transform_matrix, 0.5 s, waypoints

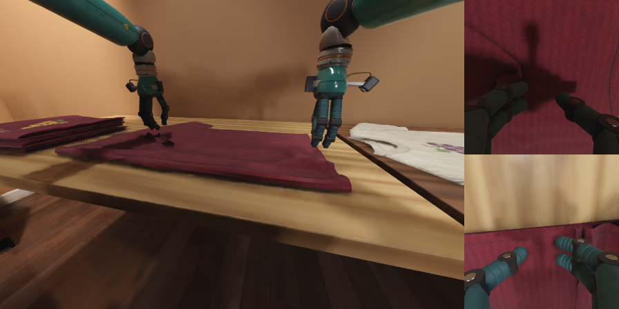R 579 -81 50, -8 1 -100, -100 1 8, 34, tips 0 -26 145, 12 25 146, -12 25 147. L 645 412 51, 9 0 -100, 100 1 9, 34, tips 0 26 146, 12 -25 147, -12 -25 147. Base. Head 15 22. Camera 186 24 151, 90 24 -37, 26 -97 0
right matrix: -0.007 -0.997 -0.077 0.579 -1.000 0.006 0.005 -0.081 -0.005 0.077 -0.997 0.050; gripper: 0.034; thumb: 0.000 -0.026 0.145; index: 0.012 0.025 0.146; middle: -0.012 0.025 0.147
left matrix: -0.011 0.996 0.088 0.645 1.000 0.011 -0.003 0.412 -0.004 0.088 -0.996 0.051; gripper: 0.034; thumb: 0.000 0.026 0.146; index: 0.012 -0.025 0.147; middle: -0.012 -0.025 0.147
base: 0.000 0.000 0.000
head: 0.262 0.384

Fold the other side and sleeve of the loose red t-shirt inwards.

right matrix: -0.007 -0.997 -0.076 0.579 -1.000 0.006 0.005 -0.081 -0.004 0.076 -0.997 0.051; thumb: 0.000 -0.027 0.145
left matrix: -0.019 0.996 0.088 0.612 1.000 0.020 -0.003 0.408 -0.004 0.088 -0.996 0.051
base: 0.028 0.009 -0.008
